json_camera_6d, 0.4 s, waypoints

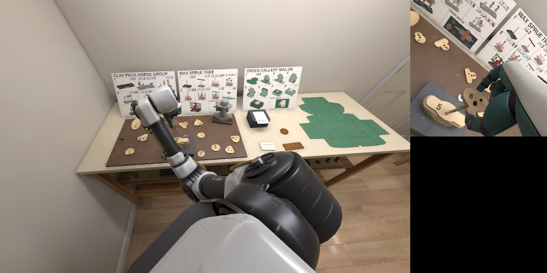R -159 -70 650, 0 64 77, -14 -76 64, 26, tips 14 18 124, 15 75 125, 7 45 63, -10 43 56, -22 42 51. Base. Head -45 50. Camera 694, 0 -64 -77
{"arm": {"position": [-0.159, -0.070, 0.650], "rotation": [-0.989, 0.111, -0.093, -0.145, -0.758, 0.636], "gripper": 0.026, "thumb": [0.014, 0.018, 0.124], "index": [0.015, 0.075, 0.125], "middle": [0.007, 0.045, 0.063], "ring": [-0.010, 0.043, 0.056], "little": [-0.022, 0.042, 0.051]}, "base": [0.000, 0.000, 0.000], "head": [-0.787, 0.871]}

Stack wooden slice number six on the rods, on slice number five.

{"arm": {"position": [-0.157, -0.063, 0.660], "rotation": [-0.969, -0.017, -0.246, -0.149, -0.755, 0.638], "gripper": 0.012, "thumb": [0.014, 0.024, 0.123], "index": [0.016, 0.069, 0.124], "middle": [0.007, 0.044, 0.063], "ring": [-0.010, 0.043, 0.057], "little": [-0.022, 0.041, 0.052]}, "base": [0.000, 0.000, 0.000], "head": [-0.786, 0.872]}
